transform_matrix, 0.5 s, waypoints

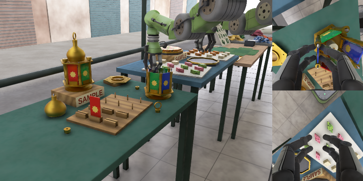R 392 -461 202, 0 0 -100, 61 79 0, 28, tips 19 -22 146, 18 22 146, -18 22 146, -18 -22 146. L 544 -114 125, 0 0 -100, -92 40 0, 7, tips 19 11 146, 18 -12 146, -18 -11 147, -18 11 147. Base. Camera -38 878 422, 54 -77 -34, -82 -57 0
right matrix: -0.793 0.610 -0.004 0.392 0.610 0.793 -0.001 -0.461 0.002 -0.003 -1.000 0.202; gripper: 0.028; thumb: 0.019 -0.022 0.146; index: 0.018 0.022 0.146; middle: -0.018 0.022 0.146; ring: -0.018 -0.022 0.146
left matrix: -0.398 -0.917 -0.001 0.544 -0.917 0.398 -0.003 -0.114 0.003 -0.001 -1.000 0.125; gripper: 0.007; thumb: 0.019 0.011 0.146; index: 0.018 -0.012 0.146; middle: -0.018 -0.011 0.147; ring: -0.018 0.011 0.147
base: 0.000 0.000 0.000

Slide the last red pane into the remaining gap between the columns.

right matrix: -0.793 0.610 -0.004 0.392 0.610 0.793 -0.002 -0.461 0.002 -0.004 -1.000 0.202; gripper: 0.029; thumb: 0.018 -0.023 0.146; index: 0.018 0.023 0.146; middle: -0.018 0.023 0.146
left matrix: -0.414 -0.910 0.002 0.543 -0.910 0.414 -0.004 -0.100 0.003 -0.003 -1.000 0.185; gripper: 0.024; thumb: 0.019 0.020 0.146; index: 0.018 -0.020 0.146; middle: -0.018 -0.020 0.147; ring: -0.018 0.021 0.147
